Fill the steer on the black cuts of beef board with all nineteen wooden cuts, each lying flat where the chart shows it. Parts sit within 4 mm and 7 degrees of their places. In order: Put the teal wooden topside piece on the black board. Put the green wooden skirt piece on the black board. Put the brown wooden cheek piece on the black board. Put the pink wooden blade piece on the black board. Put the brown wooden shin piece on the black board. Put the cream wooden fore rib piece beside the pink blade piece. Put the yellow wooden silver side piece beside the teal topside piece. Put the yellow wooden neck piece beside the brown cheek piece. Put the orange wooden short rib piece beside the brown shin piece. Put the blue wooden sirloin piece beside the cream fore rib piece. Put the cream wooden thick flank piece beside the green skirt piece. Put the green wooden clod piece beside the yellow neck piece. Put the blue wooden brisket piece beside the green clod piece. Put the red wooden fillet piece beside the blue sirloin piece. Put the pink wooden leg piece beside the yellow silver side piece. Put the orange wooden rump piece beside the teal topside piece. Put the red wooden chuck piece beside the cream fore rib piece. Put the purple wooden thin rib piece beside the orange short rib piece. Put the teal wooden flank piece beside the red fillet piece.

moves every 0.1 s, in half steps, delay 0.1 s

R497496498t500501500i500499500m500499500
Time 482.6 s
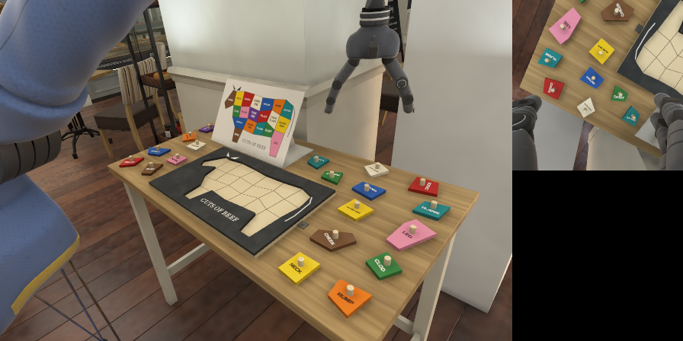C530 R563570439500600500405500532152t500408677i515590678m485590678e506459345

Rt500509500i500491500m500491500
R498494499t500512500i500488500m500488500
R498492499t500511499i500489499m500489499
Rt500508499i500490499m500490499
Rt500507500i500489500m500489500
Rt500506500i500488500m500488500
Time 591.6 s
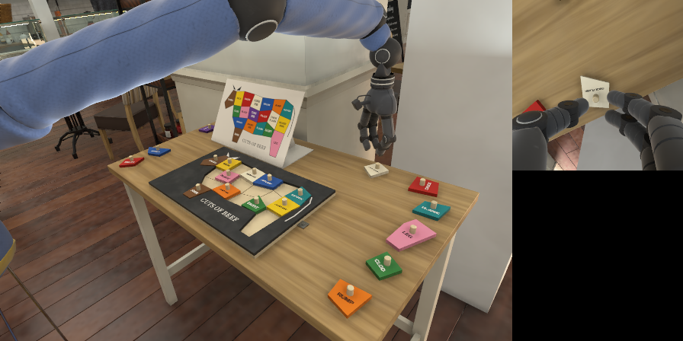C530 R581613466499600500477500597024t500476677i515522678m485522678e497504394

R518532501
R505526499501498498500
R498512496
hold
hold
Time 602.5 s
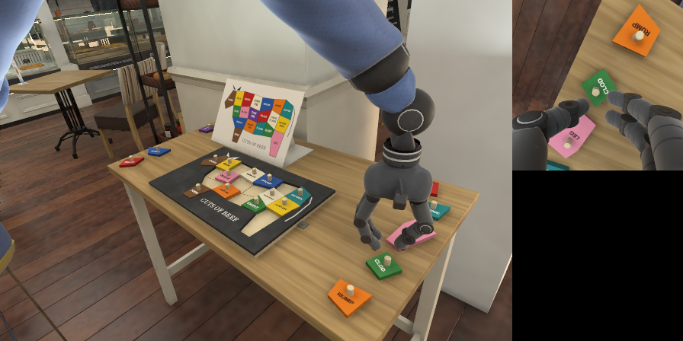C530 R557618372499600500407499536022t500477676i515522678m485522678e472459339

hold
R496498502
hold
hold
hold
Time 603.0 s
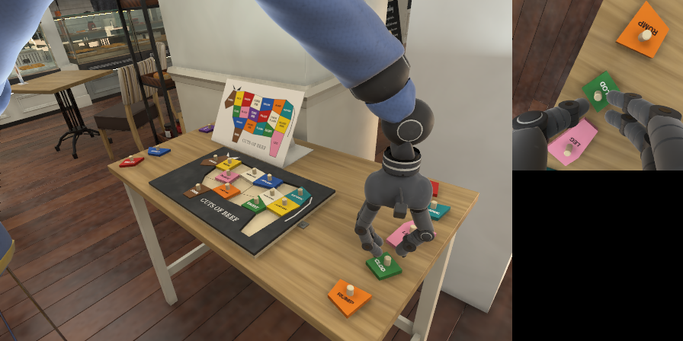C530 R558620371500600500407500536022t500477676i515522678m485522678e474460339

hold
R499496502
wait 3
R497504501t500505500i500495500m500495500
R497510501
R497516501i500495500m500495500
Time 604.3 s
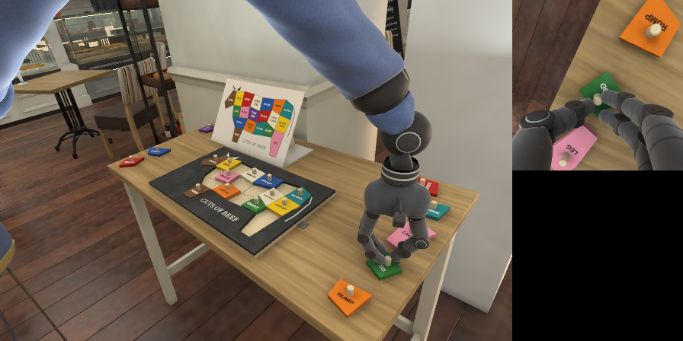C530 R558626372500600500406500535006t500485677i515514678m485512678e476463340

Rm500495500
Rt500504498i500496498m500499499
Rt500506498i500495499m500499499
hold
R497488501
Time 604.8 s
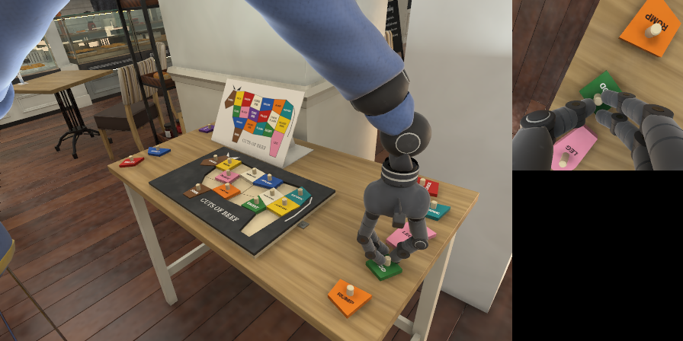C530 R558626372500600500406500535002t500486676i515514678m485508677e476463340

R497480501i500495499
R498468499
R498462499i500494498
R497462501
R499470502
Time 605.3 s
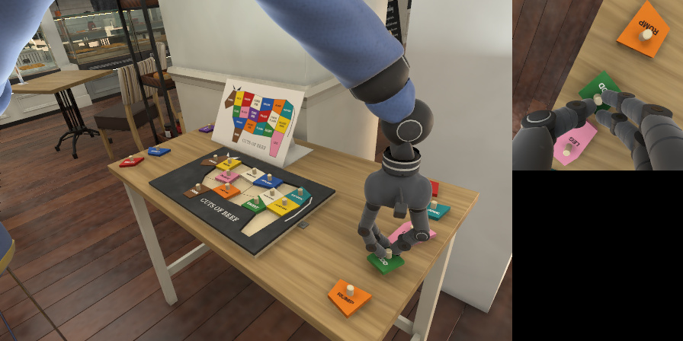C530 R557620372500600500406500535002t500487676i515514679m485508677e474460339

R499484502
hold
hold
hold
R492490505
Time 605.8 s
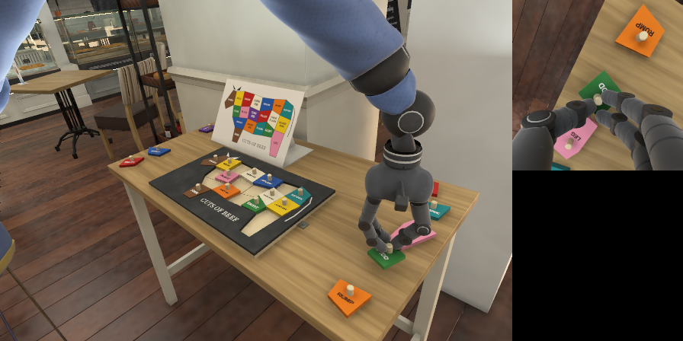C530 R558617372500600500406500535002t500487676i515514679m485508677e472458339

R484482516500498500500
R464472537500496500500
R443468557500492500500
R426476577500490500500
R416488590499488502500
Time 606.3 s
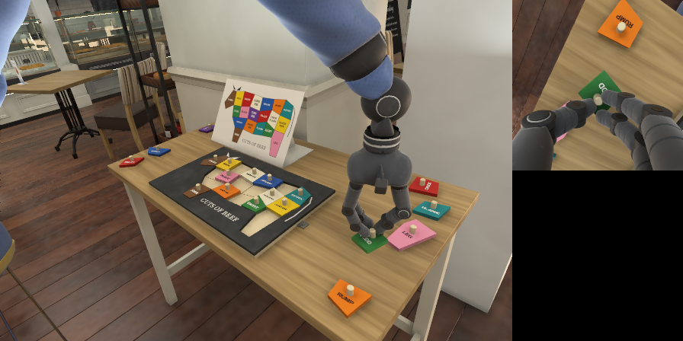C530 R547612383500600500405500530002t500487676i515514679m485508677e467452341

R414496593501488503500
R412498592500488504500
R412498592500488504500
R412498592500488504500
R412496592500488504500
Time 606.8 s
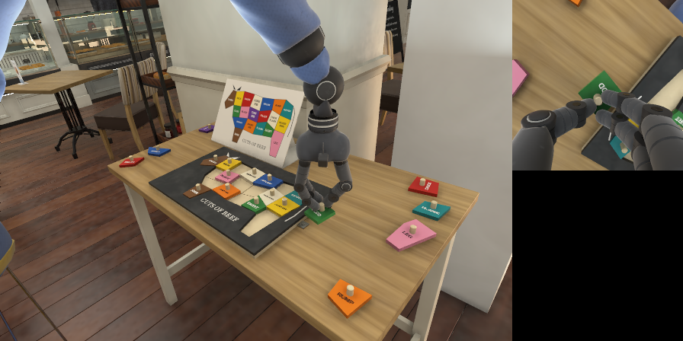C530 R527611405498600499402499521002t500487676i515514679m485508677e466448347

R412496592500488504500
R412498592500488504500e512506547
R412498589500488504500e514508550
R411498591500488504500e517512550
R413498590500488504500e520516552
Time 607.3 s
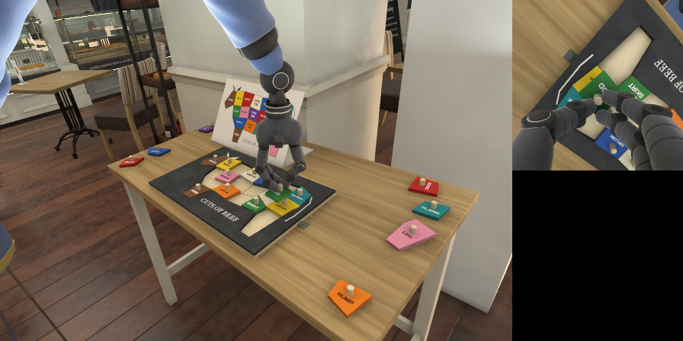C530 R504611429496600497401496510002t500487676i515514679m485508677e467447357

R413498590500488504500e520520556
R412496592500488504500e519520558
R413498590500488504500e519522562
R412498589500488504500e520524568
R412498589500488504500e516524570
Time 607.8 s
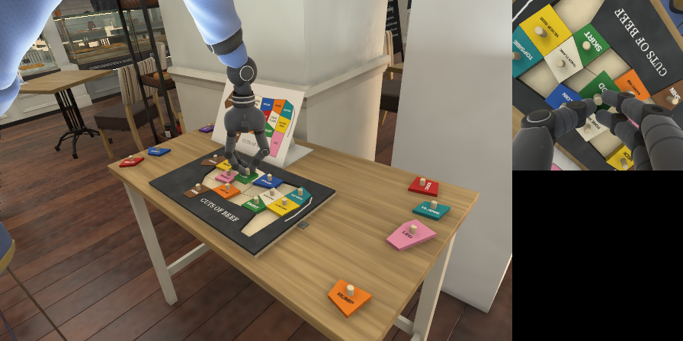C530 R481611453493600495400493499002t500487676i515514679m485508677e470450372

R412498589501486503500e513524575
R414496589501488503500e509524578
R417496583501490503500e505522578
R434502563502492501500t500502499i500493497
R454508545502492501500
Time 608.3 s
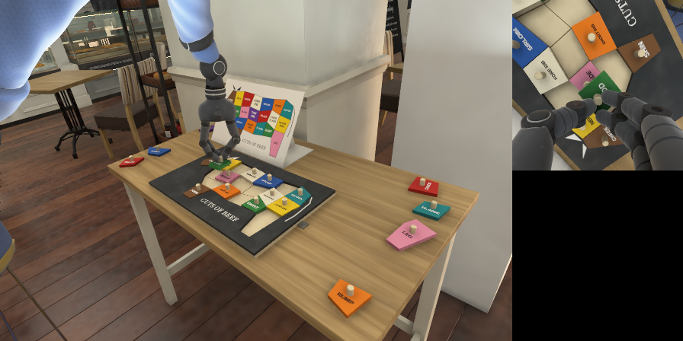C530 R458612477493599493401492488002t500487676i515514679m485508677e471455396

R477520523
R490530508
R496530500
R498518499
R499506497
